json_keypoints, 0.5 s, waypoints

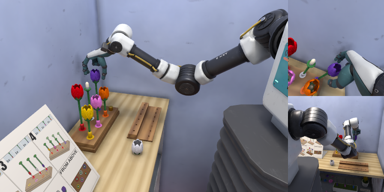R 591 -464 219, 12 -5 -99, 91 -38 13, 68, tips 15 5 124, 24 89 126, 6 88 125, -10 41 63, -22 40 57. Base. Camera 413 431 597, -4 -88 -48, -100 3 3
{"arm": {"points": [576.0, -457.6, 337.5, 550.8, -446.9, 212.7, 631.2, -480.3, 224.5], "thumb": [15.2, 5.5, 124.0], "index": [24.1, 88.6, 125.5], "middle": [6.5, 88.0, 125.0], "ring": [-10.1, 41.4, 63.3], "little": [-21.9, 40.2, 57.4]}, "base": [0.0, 0.0, 0.000]}

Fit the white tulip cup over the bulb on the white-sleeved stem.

{"arm": {"points": [576.1, -457.0, 347.4, 549.8, -445.9, 222.4, 632.4, -480.2, 234.6], "thumb": [15.3, 4.1, 124.0], "index": [24.0, 89.5, 125.5], "middle": [6.4, 89.1, 125.0], "ring": [-10.1, 40.3, 65.2], "little": [-20.9, 38.8, 59.7]}}
